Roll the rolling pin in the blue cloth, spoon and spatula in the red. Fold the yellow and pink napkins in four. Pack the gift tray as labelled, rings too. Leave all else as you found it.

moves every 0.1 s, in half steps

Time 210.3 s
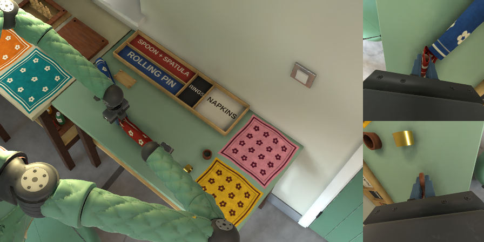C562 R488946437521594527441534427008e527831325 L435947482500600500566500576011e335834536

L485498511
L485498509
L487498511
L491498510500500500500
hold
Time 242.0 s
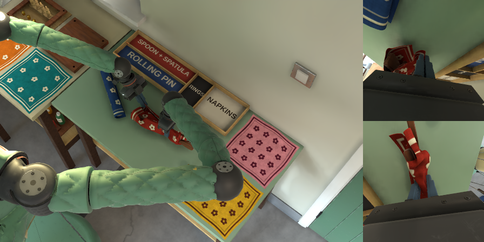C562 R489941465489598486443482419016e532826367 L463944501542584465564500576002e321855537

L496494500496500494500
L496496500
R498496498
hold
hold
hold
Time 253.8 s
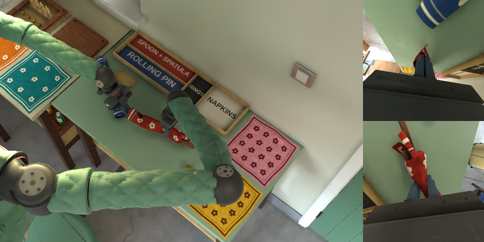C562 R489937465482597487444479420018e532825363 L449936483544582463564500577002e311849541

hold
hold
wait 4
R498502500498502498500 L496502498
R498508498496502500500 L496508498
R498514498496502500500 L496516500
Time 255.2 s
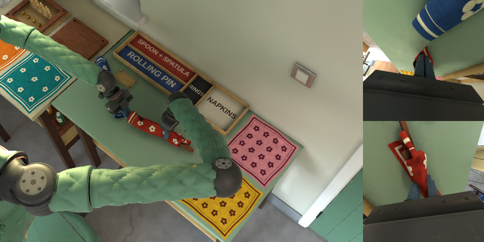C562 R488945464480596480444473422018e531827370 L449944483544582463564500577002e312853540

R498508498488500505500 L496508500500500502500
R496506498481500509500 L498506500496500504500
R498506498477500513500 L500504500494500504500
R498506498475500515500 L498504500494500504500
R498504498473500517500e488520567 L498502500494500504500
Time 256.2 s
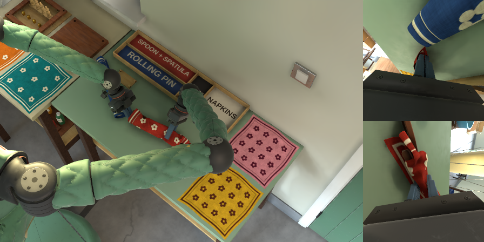C562 R488949464457569441461427444018e527836392 L450948484537581455564513576002e314859538

R496500498477500515500 L498498500494500504500
R496498498481500511500 L498498500496500502500
R496498498488500505500 L498498500498500502500
hold
hold
hold
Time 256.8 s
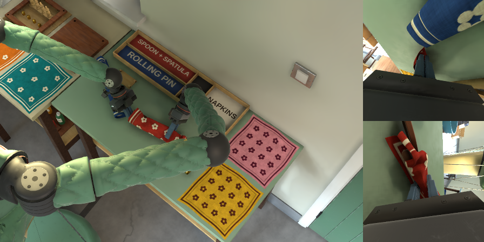C562 R488949464453559434466419452018e525839399 L450948484535581452563517576002e314860537

L498496500500500500510
L498496500500500500506
hold
hold
L498496498500500500507
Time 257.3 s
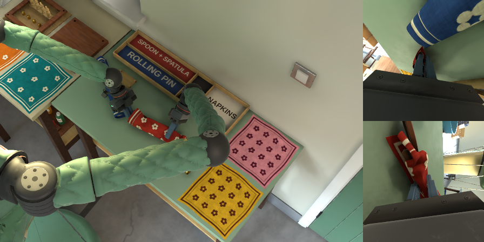C562 R488949464453559434466419452018e525839399 L450948484535581452563517576006e314860537

hold
hold
hold
L496496500
L492494504
L488492507
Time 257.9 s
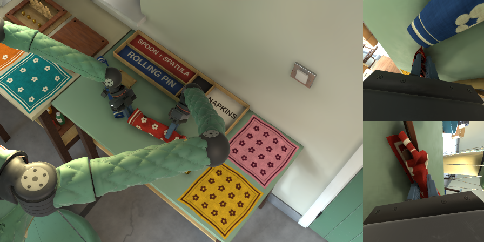C562 R488949464453559434466419452017e525839399 L449948485535581452563517576013e314860537

L485488509e496502502
L483486511e494498504
L483486513
L483484511502502500512
L483480509504502504500
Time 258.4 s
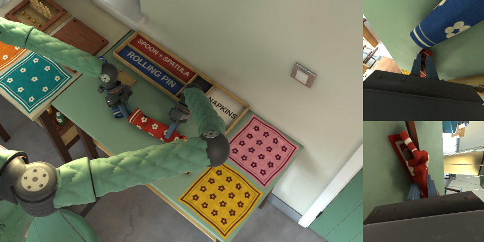C562 R488949464453559434466419452017e525839399 L445945488534581453564517575018e310857539

L485472509506502506524
L485466511508502508500
L487466511509502511512e518458505
L487466509509502511500
L490470507507502510511
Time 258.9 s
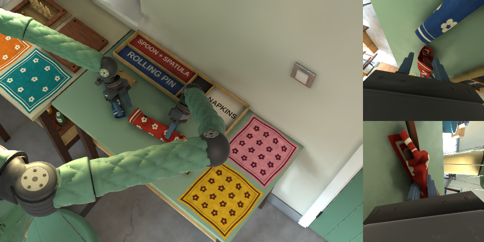C562 R488949464453559434466419452017e525839399 L442936491526587459563517576058e311846541

L492478506508502508500
L496484504506502506500
L496492502
hold
hold
hold
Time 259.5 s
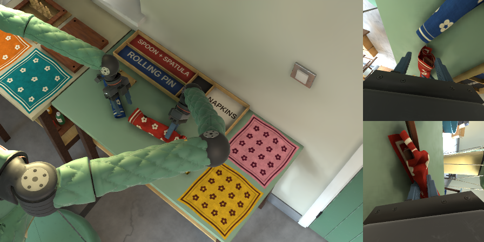C562 R488949464453559434466419452017e525839399 L442934492522589461563517575060e313841541

L504496500498502508503
L510494503493502518505
L518492505491502524500
L526492509488504527500
L532490508488504529500
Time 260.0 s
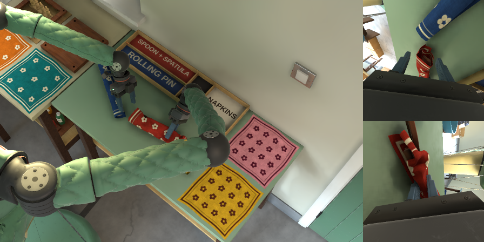C562 R488949464453559434466419452017e525839399 L446934494506589454561533572065e324843539

L534488508486504531505e594514465
L532488508486504531500
L532488506486504531500
L526492501488504529500
L520494497488506527500
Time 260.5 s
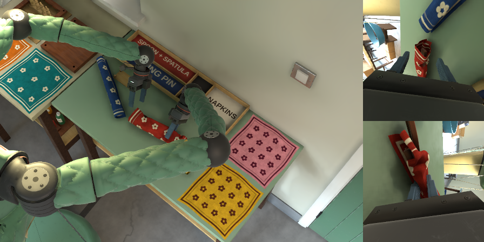C562 R488949464453559434466419452017e525839399 L455932496480580443550559564070e346845530

L513500489487506525500
L507506482487504523503e571536450
L503512480487504521500e565538449
L503516480487506519500e565544445
L497520478487506519500
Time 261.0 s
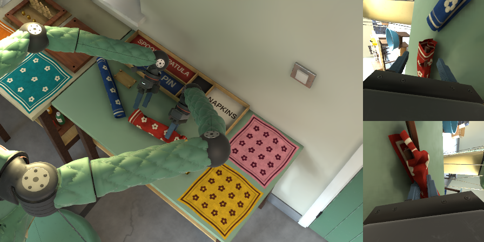C562 R488949464453559434466419452017e525839399 L458934492460565435538576553073e361853520

L493518480489504517500
L489520481
L485520479
L481516479500500500497
L481516477
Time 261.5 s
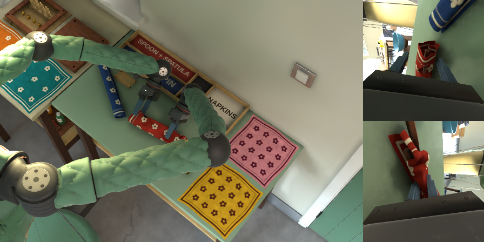C562 R488949464453559434466419452017e525839399 L456940486454558432533582548073e363859516

L485514483
L489508487e513512487
L492502494
hold
hold
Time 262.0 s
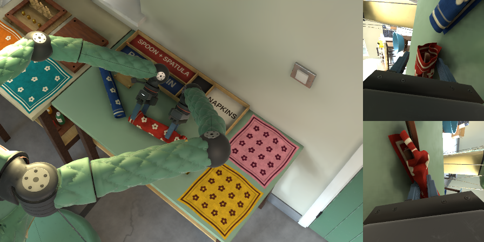C562 R488949464453559434466419452017e525839399 L454943484454558432533582548070e361860517

hold
R498492498 L498494500500500500507
R498486498 L500488500500500500514
R498480498 L500482500
R498476498 L498482500500500500518
R498474500e497496510 L498484502
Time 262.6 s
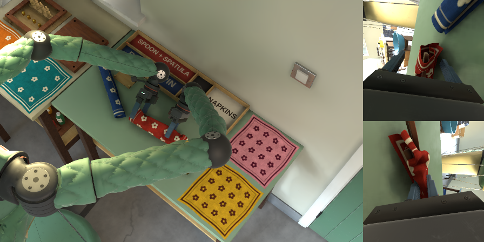C562 R488946464453559434466419452017e526837398 L454940484454558432532582548090e361859517

R498474500e497496510 L498486500
R498478500e495500514 L496492496
R498484498 L494498494
R496490498 L491504489
L487508485
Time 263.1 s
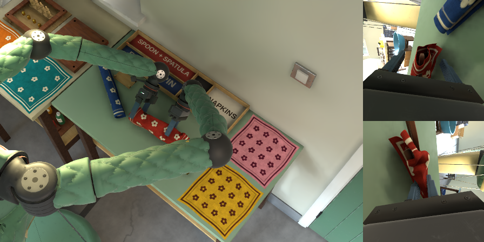C562 R488942464453559434466419452017e526835397 L453940483454557432532582548090e361858518

L491504487
R498496500 L493502490
hold
hold
hold
R498494500 L496498498
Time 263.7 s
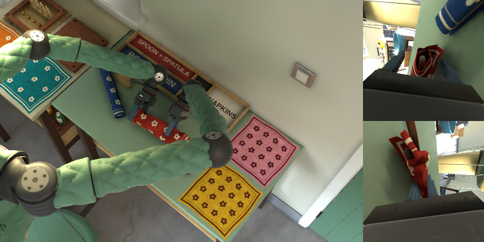C562 R488942464453559434466419452017e526835397 L452941481454558432532582548090e360859518

R498492500 L494498496
R498490500 L494500496
R498488498 L494500496
R498488498 L494500496
R498490498 L496500496
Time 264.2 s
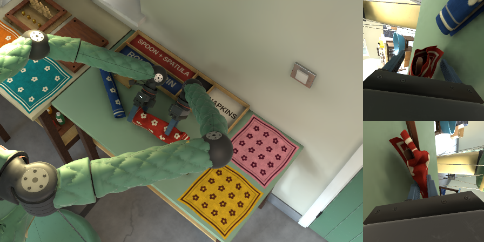C562 R488940464453559434466419452017e526834396 L452942480454557432532582548090e359860518

hold
hold
L496496500500500500496
hold
hold
L498496498
